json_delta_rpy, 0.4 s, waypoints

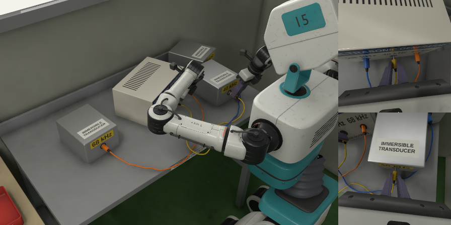R 403 -161 910, 37 11 -92, -6 -99 -15, 15. L 550 77 910, 44 -6 -90, 31 -93 21, 15. Base. Camera -346 981 1919, 55 -53 -64, -69 -72 0

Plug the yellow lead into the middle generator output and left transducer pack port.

{"right": {"position": {"x": 22.5, "y": -1.7, "z": -0.7}, "rotation": {"roll": 0.0, "pitch": -0.3, "yaw": -0.1}, "grip": 0.00}, "left": {"position": {"x": 21.6, "y": 6.6, "z": 0.3}, "rotation": {"roll": 0.5, "pitch": -0.3, "yaw": 0.7}, "grip": 0.00}, "base": {"forward": 0.2, "left": 0.0, "turn_left": 0.0}}
